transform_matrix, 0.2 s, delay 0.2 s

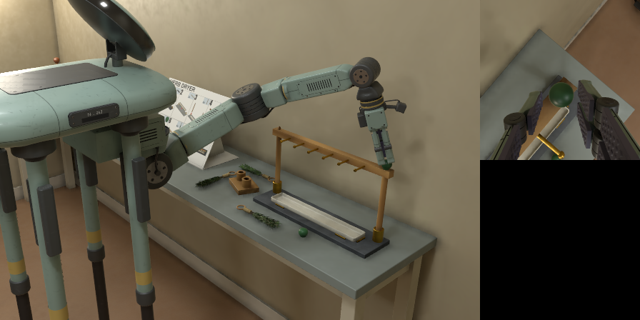R 729 -445 295, 20 -24 -95, -77 -64 0, 39. Base. Camera -527 -1239 892, 61 69 -40, 75 -66 1
matrix: 0.609 -0.768 0.201 0.729 -0.730 -0.641 -0.237 -0.445 0.310 -0.003 -0.951 0.295; gripper: 0.039
base: 0.000 0.000 0.000

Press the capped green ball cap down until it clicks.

matrix: 0.607 -0.768 0.202 0.734 -0.731 -0.640 -0.237 -0.452 0.312 -0.004 -0.950 0.279
